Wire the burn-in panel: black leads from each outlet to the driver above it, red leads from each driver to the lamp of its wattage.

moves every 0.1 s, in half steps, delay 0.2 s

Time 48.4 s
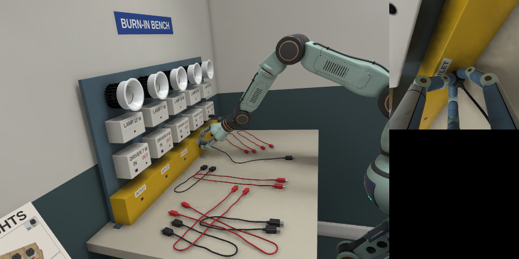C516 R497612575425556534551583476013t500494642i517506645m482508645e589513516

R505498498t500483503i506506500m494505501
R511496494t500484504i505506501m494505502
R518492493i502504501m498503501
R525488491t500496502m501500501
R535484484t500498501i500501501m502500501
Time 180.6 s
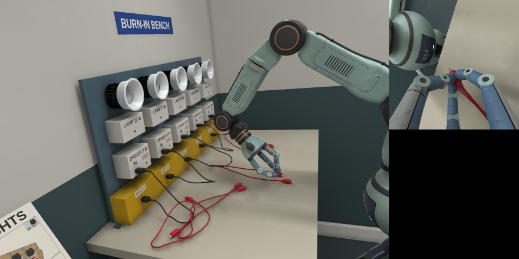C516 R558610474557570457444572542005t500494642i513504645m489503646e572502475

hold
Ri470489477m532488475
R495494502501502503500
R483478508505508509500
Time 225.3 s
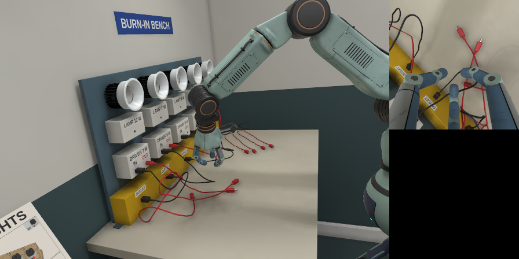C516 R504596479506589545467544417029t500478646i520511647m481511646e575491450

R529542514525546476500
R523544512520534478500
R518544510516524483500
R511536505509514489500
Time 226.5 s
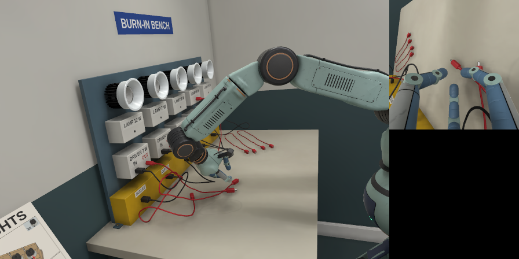C516 R514611484551569551451572451029t500478646i520511647m481511646e554520450

R535512535
R520522519
R508530508
R500530500
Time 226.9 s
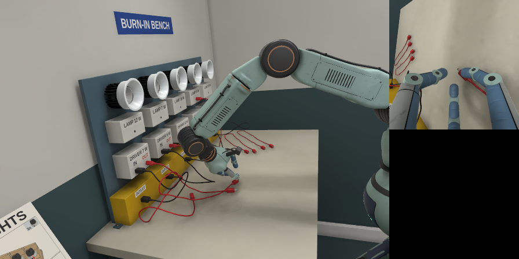C516 R521613491551570550451572451029t500478646i520511647m481511646e557516454

R498526499
R500520500
R502514501t500505500i495498500m504498500
R500508500
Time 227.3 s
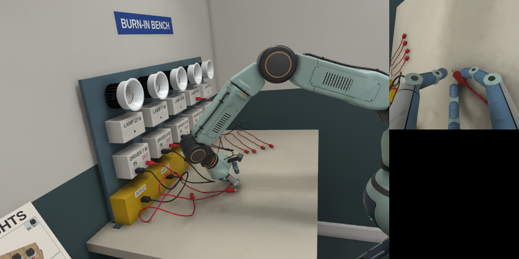C516 R522620492551569550451572451029t500478646i520511647m481511646e555519454

R501506498t500505500i495498500m504498500
R501506498t500505500i495497500m504498500
R500508500t500505500i496497500m504498500
R500508500t500505500i496498500m504498500
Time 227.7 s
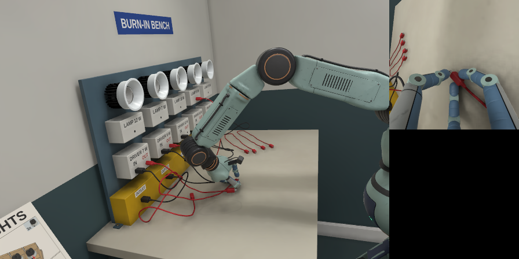C516 R522622491551570550451572451019t500483646i515509647m484509646e555520454

R500508500t500505500i500501500m500502500
R502510501t500504498i492498497m507498497
R501510503t500512493i481492489m518493490
Rt500520486i472488480m527488481
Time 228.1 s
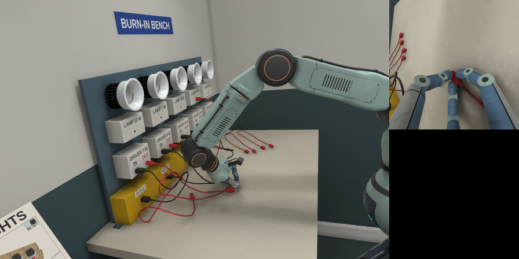C516 R522623491551570551451572451011t500488647i513504646m486505646e554521454

Rt500522486i471488479m528488480
R500508500
R500508500t500520488
R500500500t500519488
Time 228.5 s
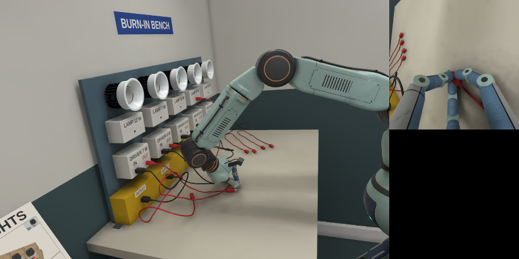C516 R522623492551569551451572451007t500490645i511503645m488503645e554521454

R500490500m527489481
R500474500
R500456500t500514491i471488479m528488480
R500442500
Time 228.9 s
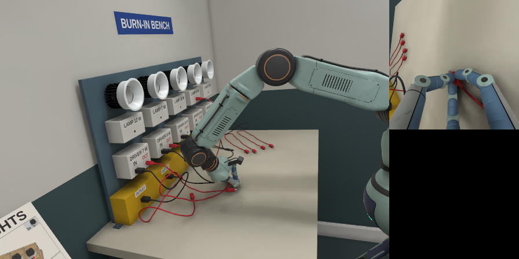C516 R522622491551569551451572451005t500493643i511503645m488503645e555521454

R500444500
R500464500t500513492i471488478m529489479
hold
hold
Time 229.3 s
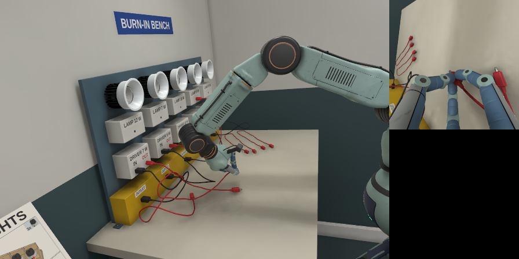C516 R522610491551570550450572451005t500493643i511503645m488504645e558514454

hold
R500500500
Rt500513493i470489478
hold
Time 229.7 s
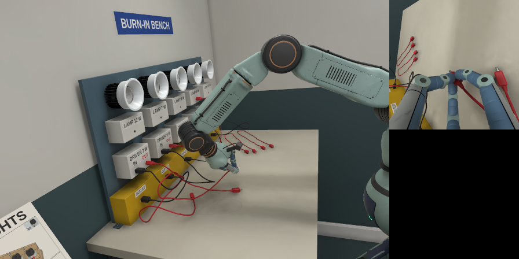C516 R522610491551570550451572451005t500493643i511503645m488504645e559513454

Rt500512493i470489477m530489478
hold
hold
R507500499
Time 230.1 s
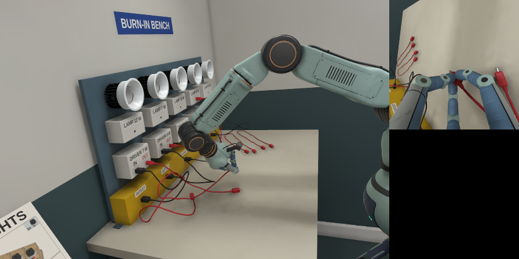C516 R522610491551570550451572451005t500494643i511504645m488504645e558513454

R518500499
R529500497i469489476m531490477
R537496494
R540488493
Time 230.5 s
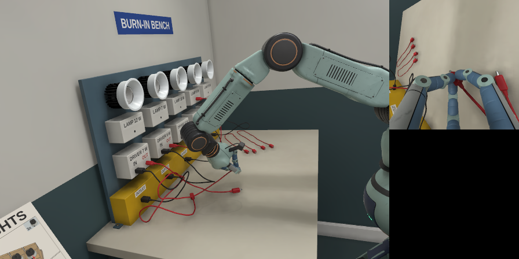C516 R525610491551570551451572451005t500494643i511504645m488504645e559511454

R538474499t500511494i468489476m531490478
R532456516501504503500
R528442536501504507500
R524450547490484509500
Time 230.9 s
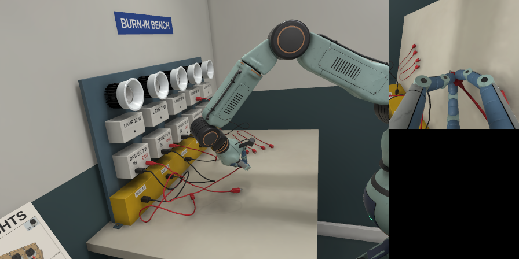C516 R533606491551570551450572451005t500494643i511504645m488504645e564504454

R518464549478460510500
R507476544476442510500t500510495m531490477
R497482538478436510500
R486486538482434512500
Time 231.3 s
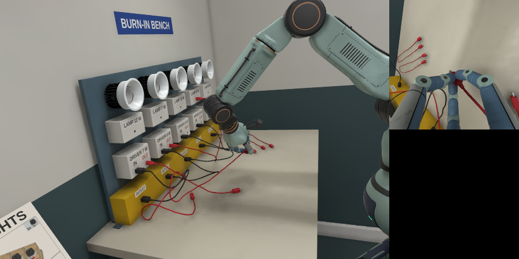C516 R538597501536578551456562435005t500494643i511504645m488504645e576491457

R481488540486434512500
R475488544491432511500
R467486547495430511500t500509494i468490475m532490476
R461486551501430513500
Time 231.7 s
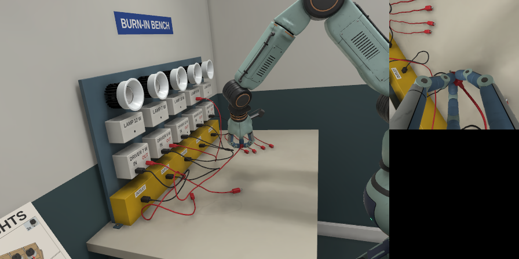C516 R534594509503586551491551414005t500494644i511504645m488504645e590480458

R455486555505430513500
R448486561510432513500t500508495i468490476m531491477
R439486567515432515500
R432484573521434518500t500508496
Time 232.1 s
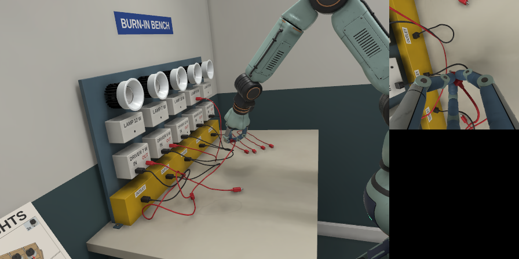C516 R524591520470585544531552421005t500494643i511504645m488504645e597477462

R426482577525438517500i468490475m532491476
R425484575525446517500t500507496
R429488565523458516500
R440492555521470513500t500507496
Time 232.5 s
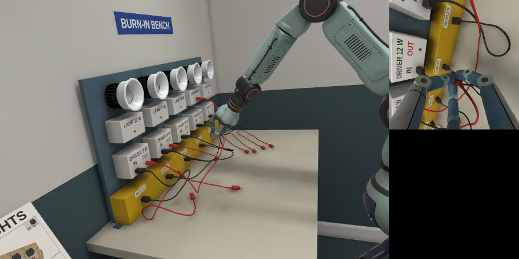C516 R508588535442573535556568452005t500494643i511504645m488505645e595482471

R452496542515480511500
R464500528509488508500t500507497
R475500518506496507500
R487500510t500506497i467491475
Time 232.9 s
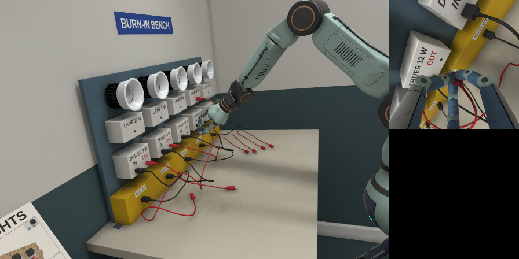C516 R496587545429564531558577474005t500494643i511504645m488504645e589489480

hold
hold
hold
hold
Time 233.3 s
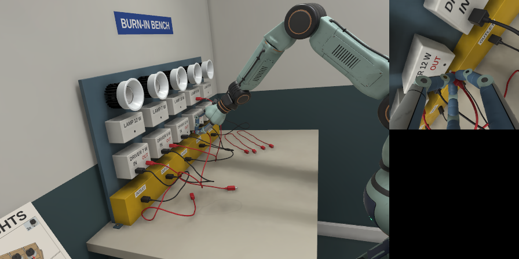C516 R494586547427561531556579476005t500493643i511504645m488504645e588492482

Rt500505497
hold
Rm533492476
Rt500505498i467491474
hold
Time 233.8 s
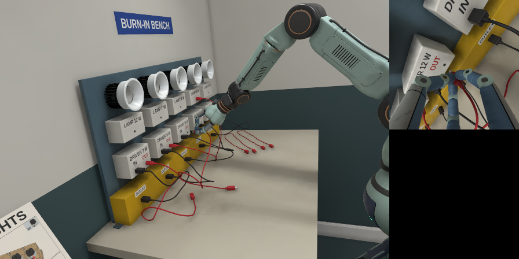C516 R494587547427561531556579476005t500493643i511504645m488504645e588492482

hold
Rm533492475
Rt500504498
hold
R498500499
R491500501501498498500i466491474
R485502505
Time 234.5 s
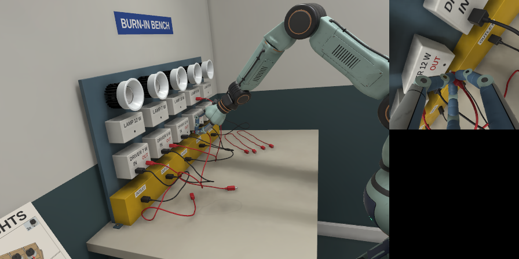C516 R494587547427561531556579476005t500493644i511504645m488505645e588492482

R482502506500498496500
R483500504t500503499
R485500505
R488500503
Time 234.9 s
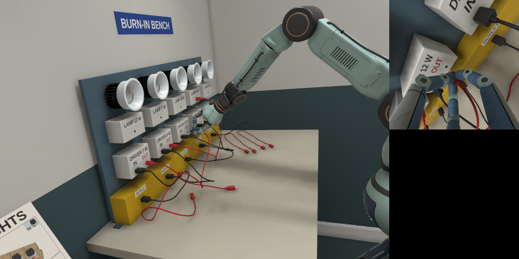C516 R491587547429563530559578477005t500493644i511504645m488504645e586493483

R490500504m534492475
R490500504i466491473
R490500504
R487498505
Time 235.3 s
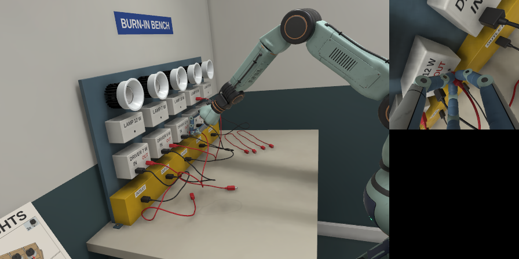C516 R488587548429563530559577476005t500493644i511504645m488504645e585495483

R484502506
R482504506
R480506507
R480506507m534491474
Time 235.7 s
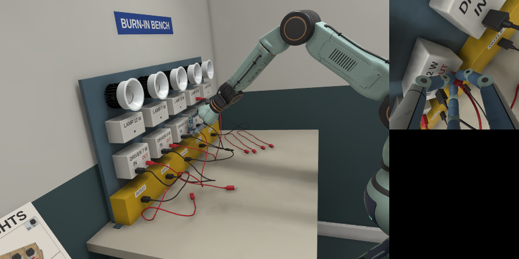C516 R487587549429563530559577476005t500494643i511505645m488505645e584496484

R484506506i466490473
Rt500514490i473485479m527485480
hold
hold
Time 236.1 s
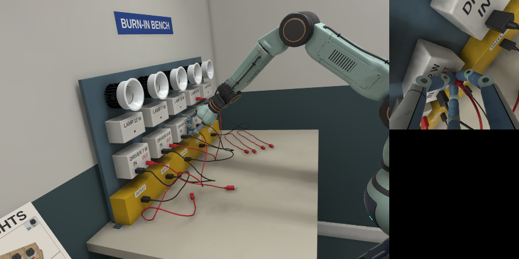C516 R486587550429563530559577476005t500495642i511506645m488506645e583497484

R496504500t500512492i472485479
R506504496t500509495i478489486m522489486
Rt500503498i492497496m508497496
Rt500499500i500502500m499502500
R503502499i501502500
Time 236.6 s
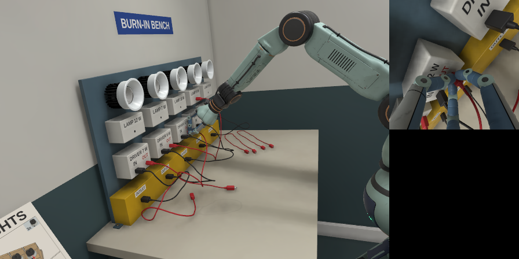C516 R486587550429563530559578477004t500495642i511504645m487504645e584496484

hold
hold
Rt500494500i503504500m496504500
R505498498t500489502i505506500m494506501
R510496496t500485503i506506500m494507501
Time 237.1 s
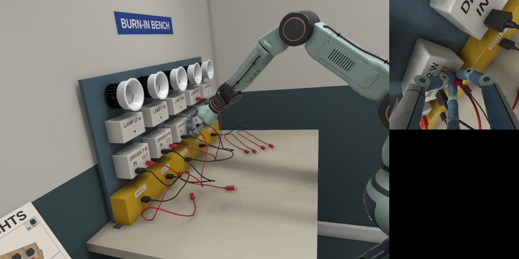C516 R486587549429563530559578477009t500493643i514505646m485505645e584496484

R517490492t500490503i504503501m498503501
R524486489
R536480487t500499501i500500501
R545478480498502499500i499500500
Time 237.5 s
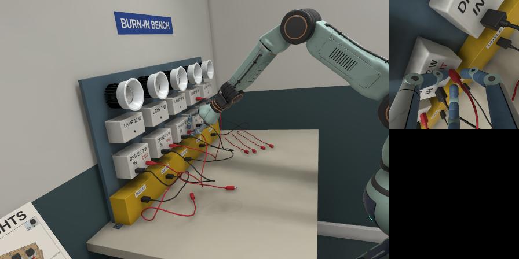C516 R488586548429563530559578477028t500479645i519511646m480512646e585494483

R550482465493512497500i500500501
R548488449484526496500i501500500
R542496437474542495500
R534506430467556495500
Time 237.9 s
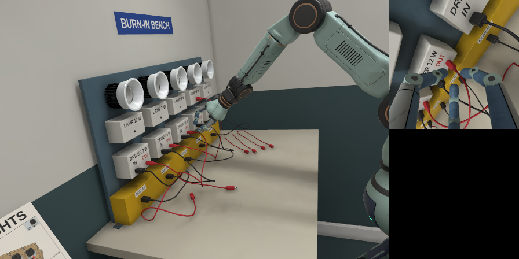C516 R498582543430564531558577472028t500478646i519511647m481511646e591487478

R528514429469564496500
R523518430473566497500
R521520431477568499500
R517518435477568499500i499500500
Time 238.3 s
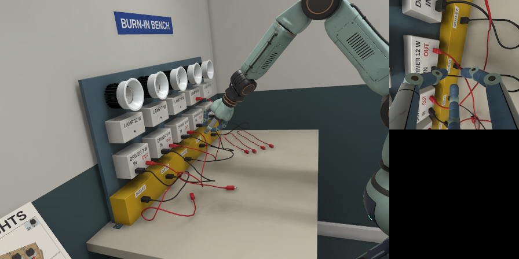C516 R506582530446573541542566438029t500478646i520511647m481511646e595480467

R515518439478568500500
R512520440481570499500
R511520439481570499500
R510520441484570497500
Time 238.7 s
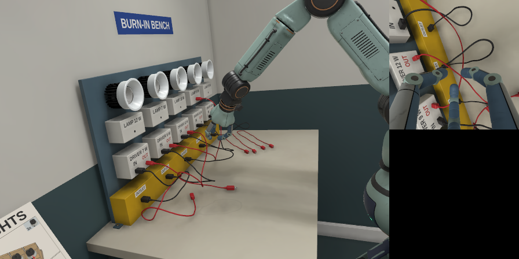C516 R510585516469581550503553416029t500478646i520511647m481511646e592480461

R511520444485570494500
R508520445487570495500
R507522447488570493500
R507524447489572489500
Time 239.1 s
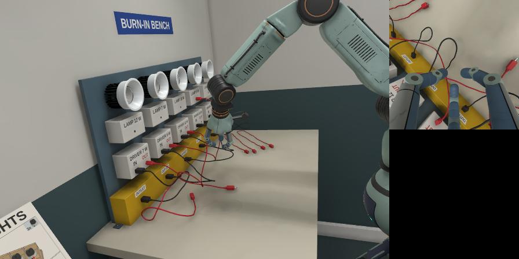C516 R514590504497587549460544420028t500478646i519511647m481511646e584484458

R507526447493570486500
R507528448494570484500
R508530449493568480500
R508532451494566478500
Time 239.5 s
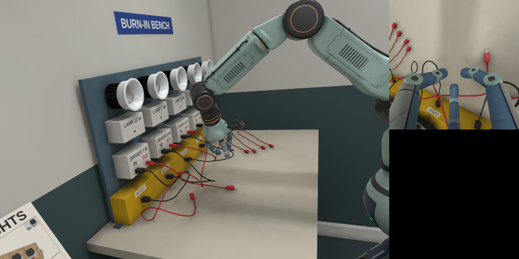C516 R516595492526589537426543448028t500478646i519511647m481511646e573494457

R506534455495560476500
R507538457496550474500
R506540466497538477500
R505540474497526481500
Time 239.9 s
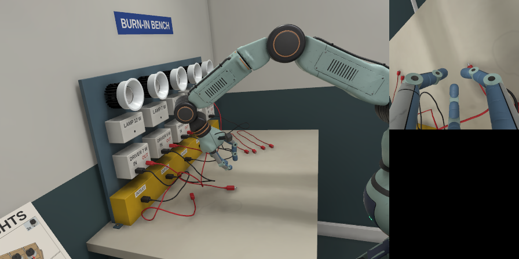C516 R519601481552584514417554485028t500478646i519511647m481511646e562508459

R504534484498514488500
R503526493
R502512496499502497500
hold
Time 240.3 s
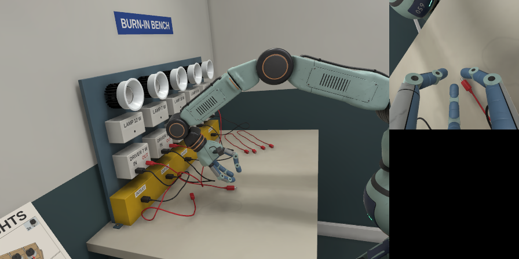C516 R520609474565576500424565501028t500478646i519511647m481511646e555521460

hold
hold
R492510514
R485518526
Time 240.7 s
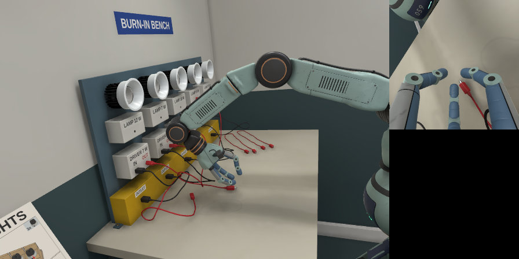C516 R520611474566575499425566501028t500478646i519511647m481511646e555523460

R480522531
R481522529
R489526521
R493530510
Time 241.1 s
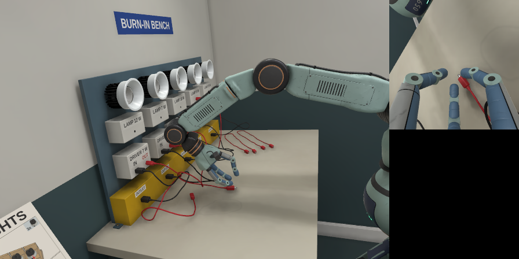C516 R518613477566575499425566501028t500478646i519511647m481511646e553529463

R498526504
R499520502
R500514500
R500510500t500504500i496498500m504498500
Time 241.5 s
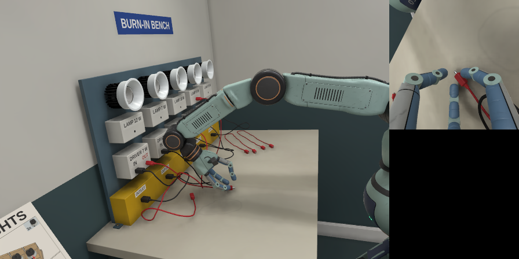C516 R516619481566575499425566501028t500478646i519511647m481511646e551535464

R500506500
R500506500t500504500i496497500m504498500
R500506500t500504500i496497500m504497500
R500506500t500504500i496497500m504498500
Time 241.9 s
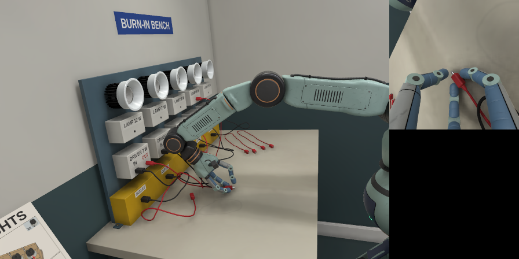C516 R516622481566575499425566501023t500481646i517510647m483510646e551537464

R500508500t500504500i495498500m504498500
R500508500t500504500i500501500m500501500
R502510501t500504500
R502510501t500504498i492499497m507499497
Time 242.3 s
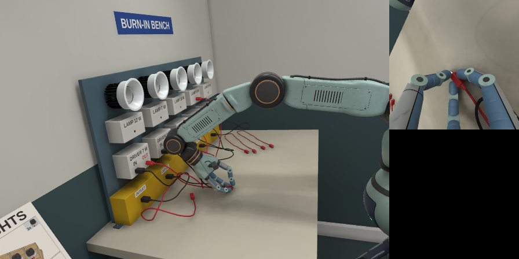C516 R516623481566575499425566501014t500485646i514505647m486506646e551538464

R502510501t500510494i484494492m515494493
Rt500505497i489497496m509498497
Ri491499497
R502506501t500506498i490498497m509499497
